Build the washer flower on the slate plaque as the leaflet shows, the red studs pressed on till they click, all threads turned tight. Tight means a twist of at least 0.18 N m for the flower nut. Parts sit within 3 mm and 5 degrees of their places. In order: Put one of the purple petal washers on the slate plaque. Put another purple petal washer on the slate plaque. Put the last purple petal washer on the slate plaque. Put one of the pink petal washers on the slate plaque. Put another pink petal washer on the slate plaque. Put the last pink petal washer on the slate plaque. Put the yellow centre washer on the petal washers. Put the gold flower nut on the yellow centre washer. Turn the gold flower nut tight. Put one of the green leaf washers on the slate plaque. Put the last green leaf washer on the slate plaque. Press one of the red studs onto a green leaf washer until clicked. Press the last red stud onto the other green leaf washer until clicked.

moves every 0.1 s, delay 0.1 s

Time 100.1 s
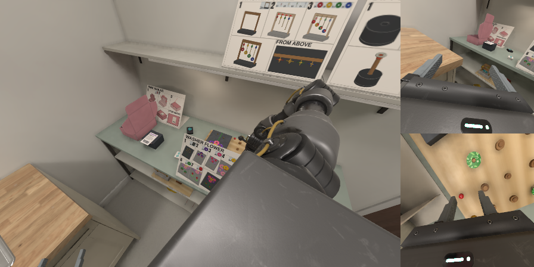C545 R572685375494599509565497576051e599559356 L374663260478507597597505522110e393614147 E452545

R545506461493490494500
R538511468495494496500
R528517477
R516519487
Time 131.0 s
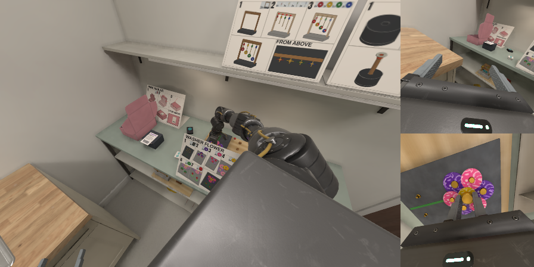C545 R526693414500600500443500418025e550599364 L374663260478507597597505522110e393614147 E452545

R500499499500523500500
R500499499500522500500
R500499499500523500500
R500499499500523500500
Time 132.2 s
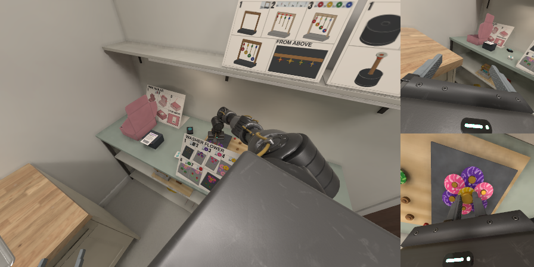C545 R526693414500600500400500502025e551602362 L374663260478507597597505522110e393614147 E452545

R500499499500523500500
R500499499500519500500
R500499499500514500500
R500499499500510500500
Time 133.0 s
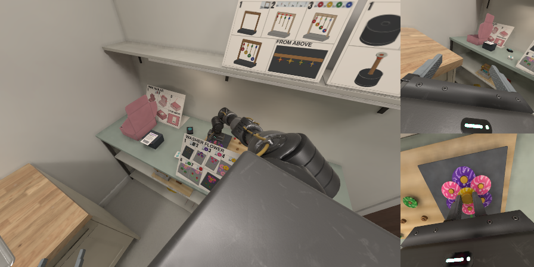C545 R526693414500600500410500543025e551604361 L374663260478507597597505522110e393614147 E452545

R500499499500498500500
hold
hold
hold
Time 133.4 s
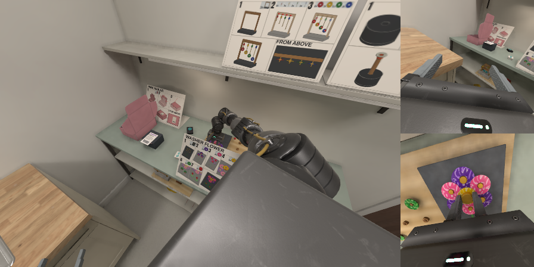C545 R526693414500600500411500545025e551604361 L374663260478507597597505522110e393614147 E452545

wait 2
R500499500500508500500
R500499500500517500500
R500499500500523500500
R500499500500522500500
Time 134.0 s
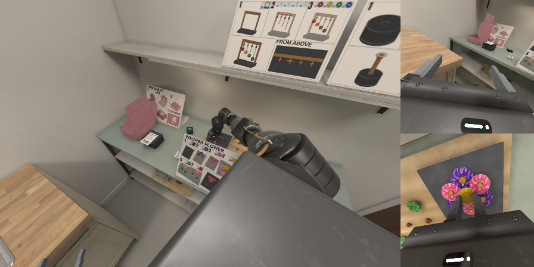C545 R526693414500600500415500553025e551604361 L374663260478507597597505522110e393614147 E452545

R500499500500517500500
R500499500500511500500
hold
hold
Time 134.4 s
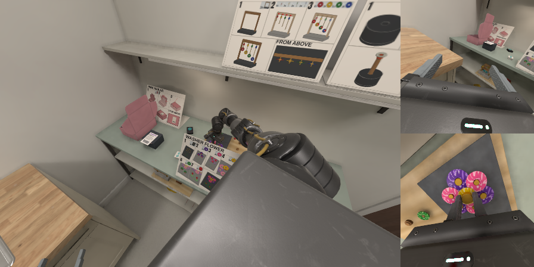C545 R526693414500600500429500570025e550605360 L374663260478507597597505522110e392614147 E452545

hold
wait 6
R500499500500502500500
R500499500500509500500
R500499500500517500500
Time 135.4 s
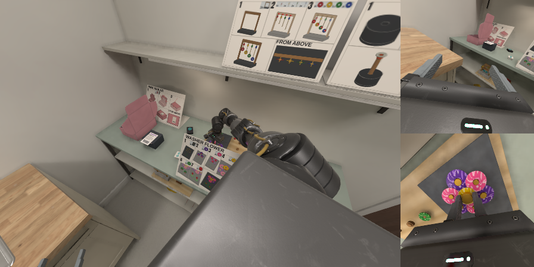C545 R526693414500600500431500572025e550605360 L374663260478507597597505522110e393614147 E452545

R500499499500521500500
R500499499500519500500
R500499500500512500500
R501499500
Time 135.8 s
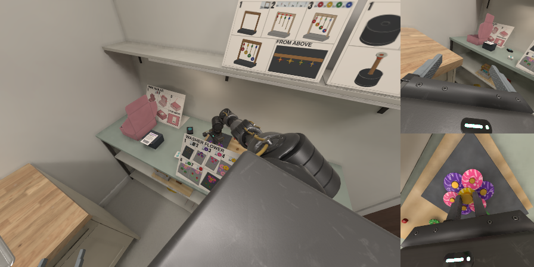C545 R526693414500600500452500588026e551606360 L374663260478507597597505522110e393614147 E452545

hold
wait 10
R500499500500499500520
hold
R500498500
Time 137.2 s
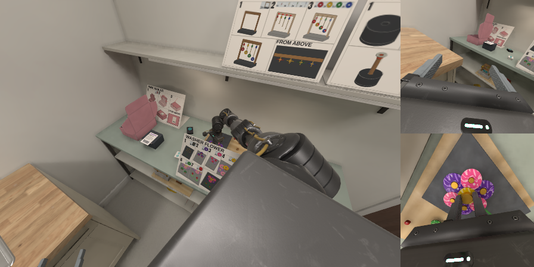C545 R526693414500600499452500588025e550606360 L374663260478507597597505522110e393614147 E452545

R500498500500497500500
R500500499500487500500
R500500499500474500500
R500500500500458500500
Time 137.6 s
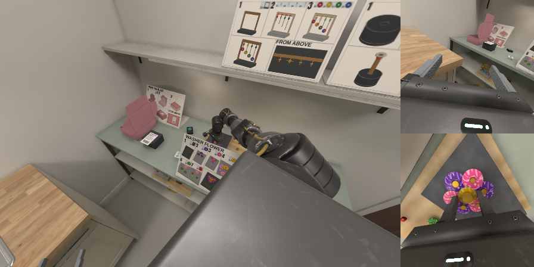C545 R526692414500600499443500582045e550606360 L374663260478507597597505522110e393614147 E452545

R500499500500446500500
R500500500500441500500
R500500500500440501500
R500500500500440501500
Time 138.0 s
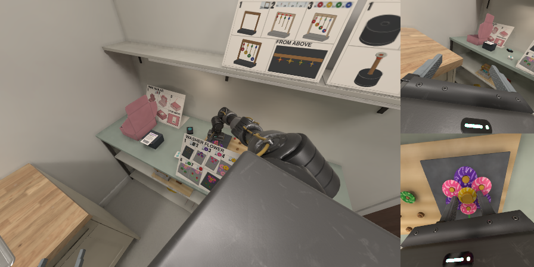C545 R526692414500600500403500523045e551603362 L374663260478507597597505522110e392614147 E452545

R501500500500439500500
R500499500500439500500
R500499500500440500500
R500500500500440500500
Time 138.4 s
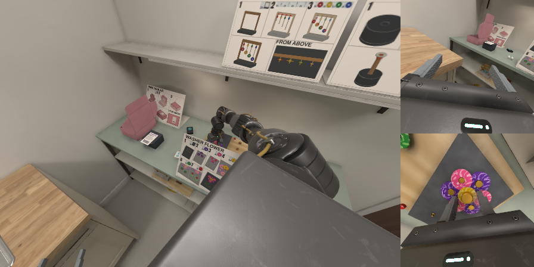C545 R526692414500600500424500435045e551600364 L374663260478507597597505522110e393614147 E452545

R500500500500441500500
R500500500500449500500
R500498500500462500500
R500493500500478500500
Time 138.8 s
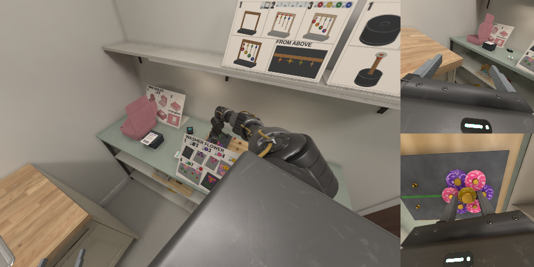C545 R526692414500600500478500403045e550598365 L374663260478507597597505522110e393614147 E452545

R501488499501489500500
R504485498502491499500
R507485497503487497500
R510487496503483496500
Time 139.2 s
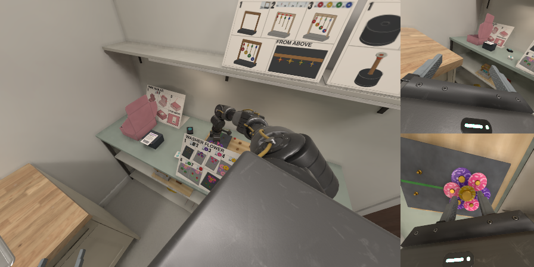C545 R527688414501600502497502400045e555596365 L374663260478507597597505522110e393614147 E452545

R513491495503482496500
R515493494503481497500
R515495493504481497500
R515496493504481496500
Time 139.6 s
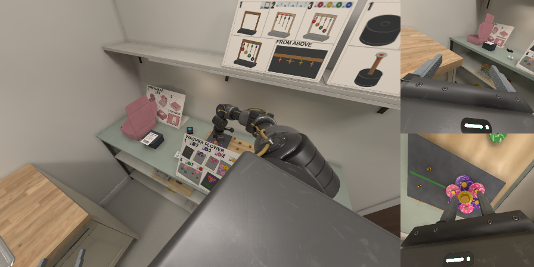C545 R532684412505600507523506403045e564593364 L374663260478507597597505522110e393614147 E452545

R514497493504481496500
R514497494504481496500
R513499494503481496500
R513499494503481497500
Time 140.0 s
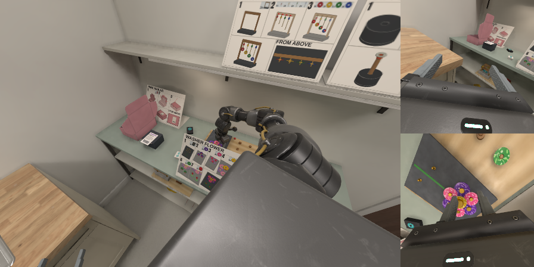C545 R538683409508599515547509412045e573590363 L374663260478507597597505522110e393614147 E452545

R513499494504481497500
R514499494504481496500
R513500494504480496500
R513500495504481496500
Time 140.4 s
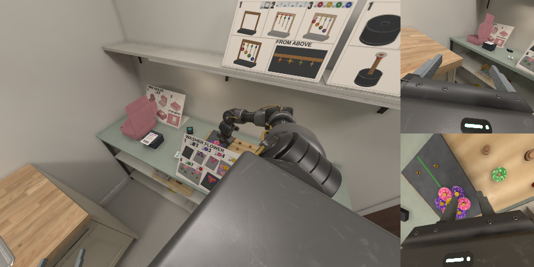C545 R543683407508597522569510429045e581586361 L374663260478507597597505522110e392614147 E452545

R513500495504481497500
R513500494504481497500
R513500493504481497500
R513500494504481496500
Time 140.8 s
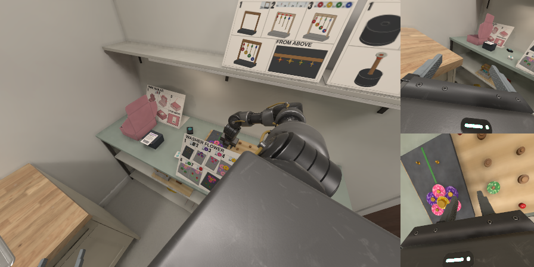C545 R549683404506595530588510453045e589580359 L374663260478507597597505522110e392614147 E452545

R513501494504481496500
R513501494504481496500
R513502493504481497500
R514502493504481497500
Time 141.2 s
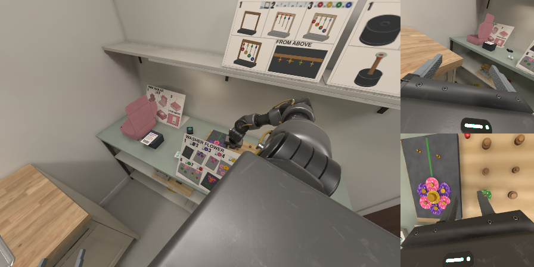C545 R553683402503593535596507475045e593576358 L374663260478507597597505522110e393614147 E452545

R515503493504481496500
R514504493504481496500
R514506492503482497500
R512510493503486498500
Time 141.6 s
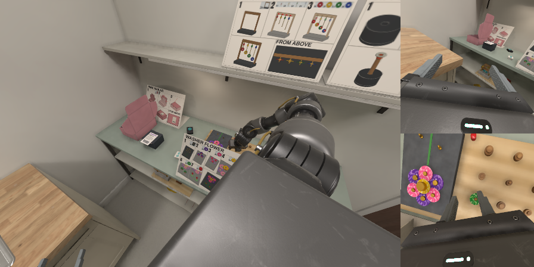C545 R559685400498591540600502501045e596571356 L374663260478507597597505522110e392614147 E452545

R510514495502491499500
R506516496501496499500
R502514499
R500509500
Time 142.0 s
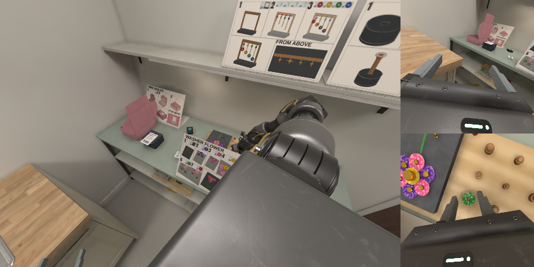C545 R562690398495591542599500512045e597572355 L374663260478507597597505522110e392614147 E452545

R499505500
R500502500
hold
hold
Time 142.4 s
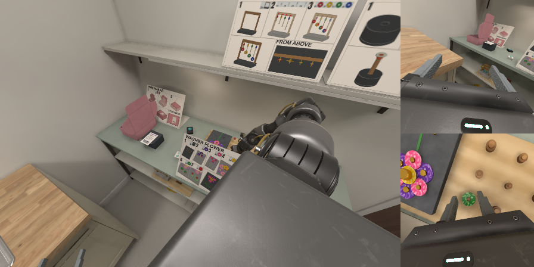C545 R562692398495591542599500512045e597575354 L374663260478507597597505522110e393614147 E452545

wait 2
R500505499
R500509499
R500512499
R499511500
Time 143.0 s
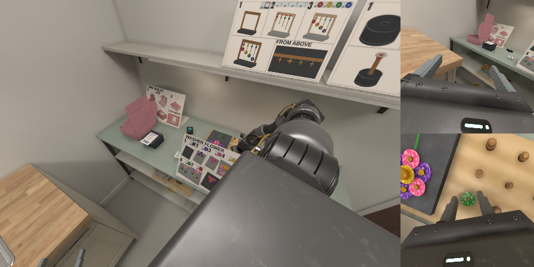C545 R562694398495591542599500512045e597576354 L374663260478507597597505522110e393614147 E452545

R499509500
R499506499
R500503500
R501501500
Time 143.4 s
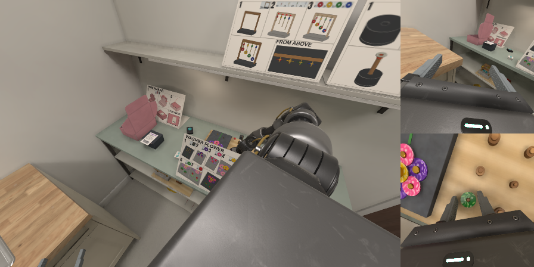C545 R562698397495591542599500512045e596580353 L374663260478507597597505522110e392614147 E452545

hold
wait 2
R500500500500500500485
hold
hold
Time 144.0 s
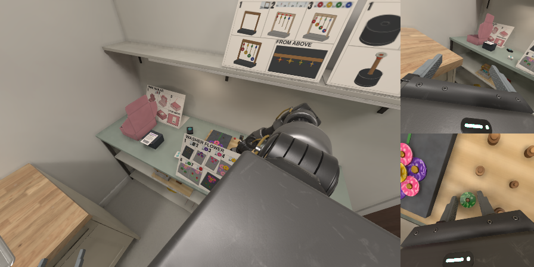C545 R562698398495591542599500512040e596580353 L374663260478507597597505522110e393614147 E452545

hold
R500499500
R500495500
R500490500
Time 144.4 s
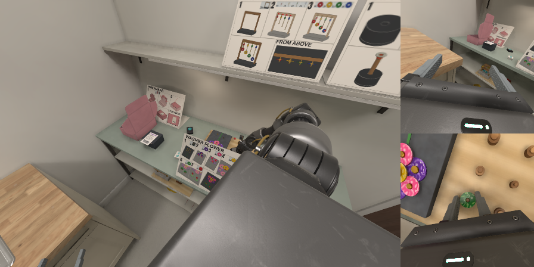C545 R562698398495591542599500512036e596580353 L374663260478507597597505522110e392614147 E452545

R500485500
R499481502
R495477513500501500500
R489475526500503500500
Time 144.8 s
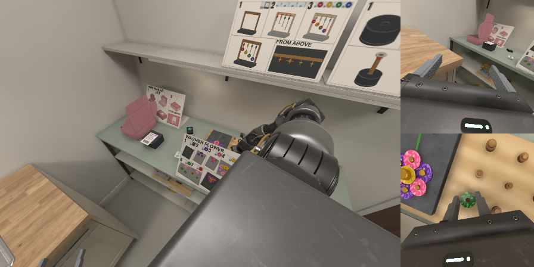C545 R562691398495591542599500512036e597575354 L374663260478507597597505522110e392614147 E452545

R484479539500505500500
R481485547500506500500
R479492551500507500500
R479495552500506500500
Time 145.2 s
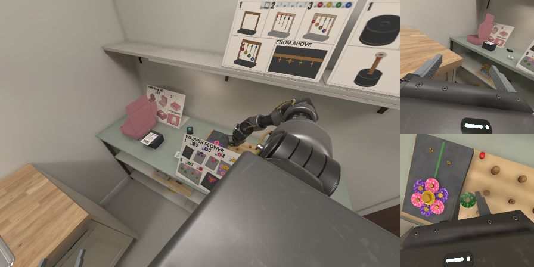C545 R555684416498591542600500504036e592577358 L374663260478507597597505522110e393614147 E452545

R479499552500506500500
R480503549500505500500
R484510538500504500500
R490516524
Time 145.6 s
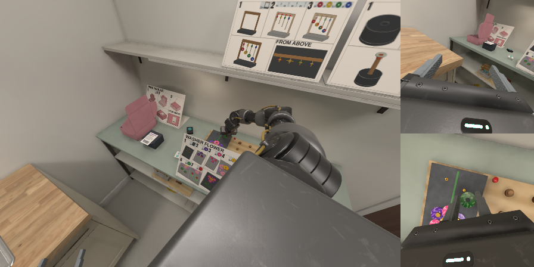C545 R547684434500591542600501498036e580586361 L374663260478507597597505522110e392614147 E452545

R496517512501501499500
R499513504
R501508500
R500505499
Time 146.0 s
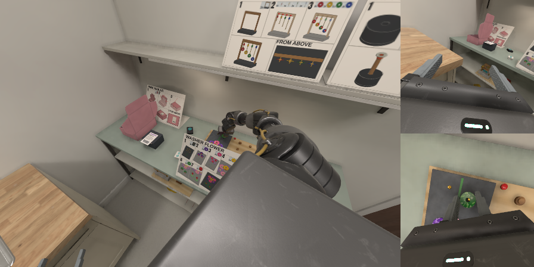C545 R546690438502591542600500496036e570593362 L374663260478507597597505522110e393614147 E452545

hold
hold
hold
R501500500
hold
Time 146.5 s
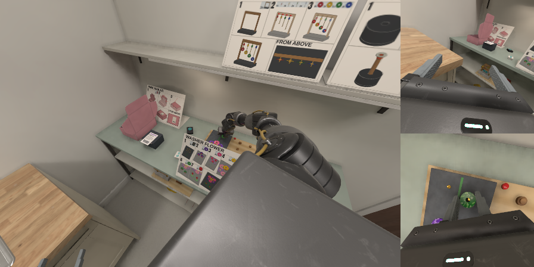C545 R546691438502591542600500496036e569594362 L374663260478507597597505522110e393614147 E452545

R501501500
R501503500
R501505500
R500505500
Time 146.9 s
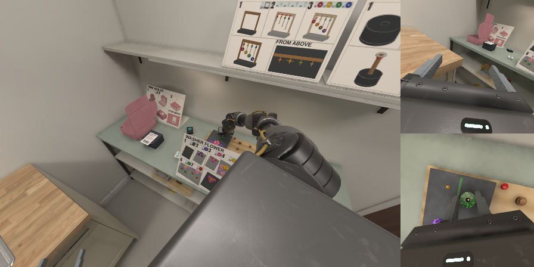C545 R546692438502591542600500496036e569594362 L374663260478507597597505522110e392614147 E452545

R500505499
R500505499
R500504499
R500502500
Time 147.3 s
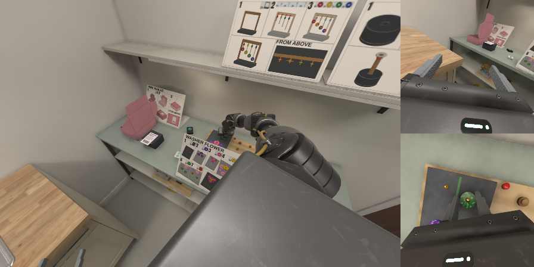C545 R546694438502591542600500496036e567596362 L374663260478507597597505522110e392614147 E452545

hold
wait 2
R500500500500500500510
R500500500500500500508
hold
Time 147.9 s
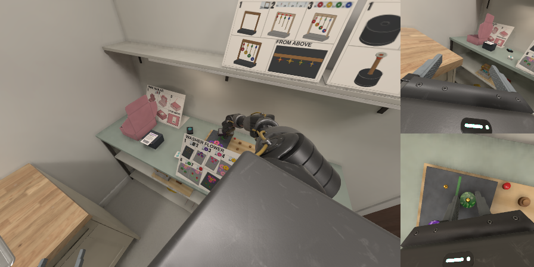C545 R546695438502591542600500496036e567596362 L374663260478507597597505522110e392614147 E452545

hold
hold
hold
R498495500
R499487500
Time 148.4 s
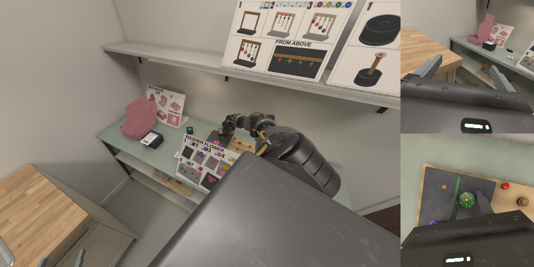C545 R546694438502591542600500496043e567596362 L374663260478507597597505522110e392614147 E452545

R510480496501502500500
R525478490501505500500
R541480483502508500500
R550486480502509500500
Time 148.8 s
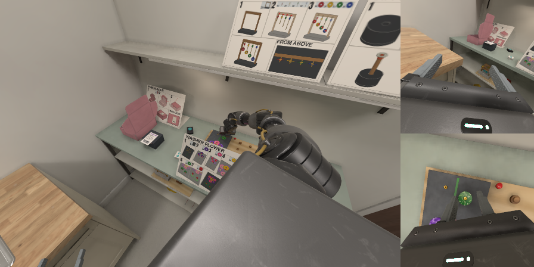C545 R551688436503590543600500493044e575591361 L375663260478507597597505522110e393614147 E452545

R554492477502510499500
R556496477502512499500
R556499477503512499500
R556499477503512500500
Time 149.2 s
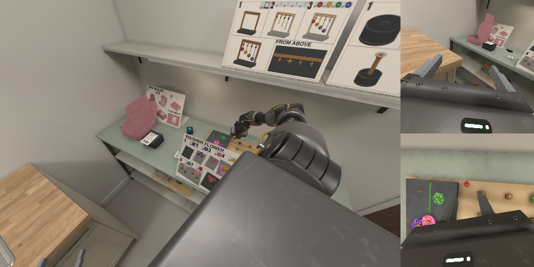C545 R571684428510589545598499479044e590580358 L374663260478507597597505522110e392614147 E452545

R557499476503512500500
R557499477502512499500
R557501477502511499500
R556503477502510499500
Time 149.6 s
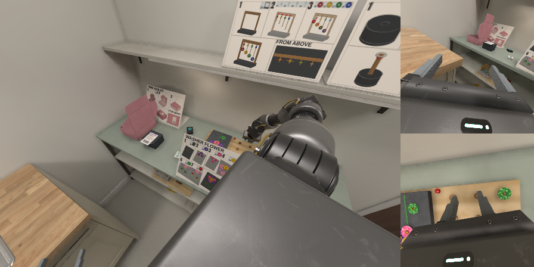C545 R593684419518587546593500463044e598571355 L374663260478507597597505522110e392614147 E452545

R549508479502508499500
R537514484
R523518490
R510516496
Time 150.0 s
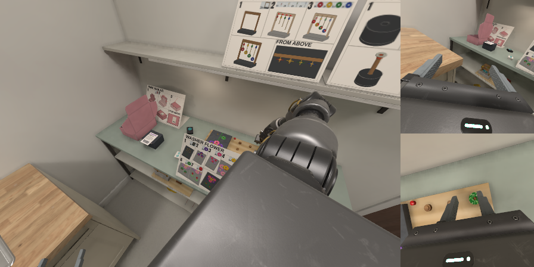C545 R612687411524586546588500453044e601569353 L374663260478507597597505522110e393614147 E452545

R502513498500500500500
R499507500
hold
R500500500
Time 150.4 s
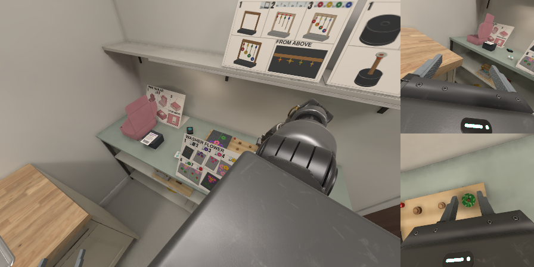C545 R615692410524586546588500453044e601575351 L374663260478507597597505522110e392614147 E452545

hold
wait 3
R500501500
hold
hold
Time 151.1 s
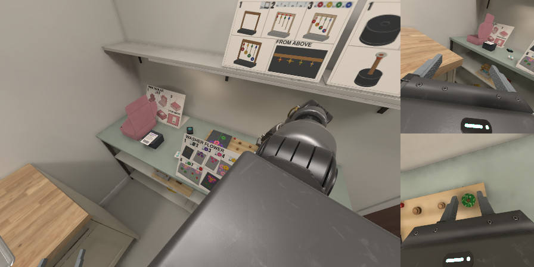C545 R615692410524586546588500453044e601575351 L374663260478507597597505522110e393614147 E452545

hold
R499504500
R499509500
R499512500e495512499
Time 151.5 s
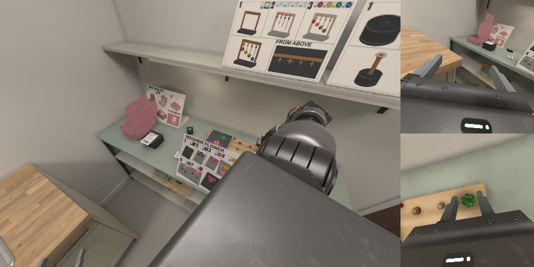C545 R615693410524586546588500453044e601576351 L374663260478507597597505522110e393614147 E452545

R500511500
R500508500
R500506499
hold
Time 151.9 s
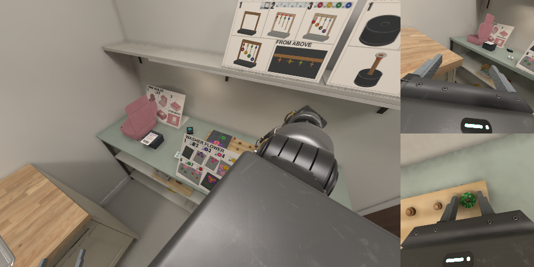C545 R615698410524586546588500453044e599581350 L374664260478507597597505522110e393614147 E452545

hold
hold
R500500500500500500486
hold
hold
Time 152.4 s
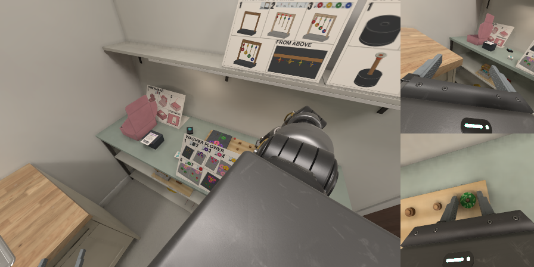C545 R615698410524586546588500453044e599581350 L374664260478507597597505522110e393614147 E452545

hold
R500499500
R500495500
R500491500
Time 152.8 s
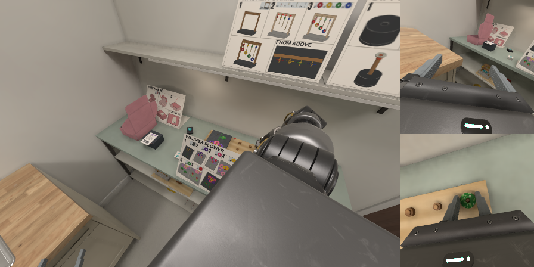C545 R615698410524586546588500453036e599581350 L374664260478507597597505522110e393614147 E452545

R500485500
R498481501
R488477506500498500500
R475476512500495500500
